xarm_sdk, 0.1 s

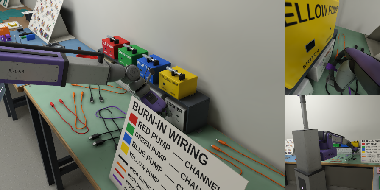R 759 85 850, 37 24 -90, 43 -90 -7, 0, tips 18 34 105, 19 60 104, 7 32 69, -8 29 63, -17 31 56. Base. Camera 482 -861 1530, 16 84 -51, 98 -20 -1
arm.set_servo_cartesian([758.9, 85.4, 849.7, -175.7, -26.0, 23.5])
arm.set_gripper_position(0)
arm.move_thumb(18.1, 33.9, 104.8)
arm.move_index(19.1, 59.8, 103.7)
arm.move_middle(6.9, 32.4, 69.3)
arm.move_ring(-7.6, 28.8, 63.1)
arm.move_little(-16.9, 30.8, 55.5)
base.move(0.0, 0.0, 0.0)

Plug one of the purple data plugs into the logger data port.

arm.set_servo_cartesian([760.5, 86.4, 848.8, -175.8, -25.9, 23.2])
arm.move_thumb(19.1, 41.9, 99.8)
arm.move_index(20.8, 50.4, 98.5)
arm.move_middle(6.9, 32.4, 68.4)
arm.move_ring(-8.5, 28.9, 62.4)
arm.move_little(-16.1, 30.9, 56.0)
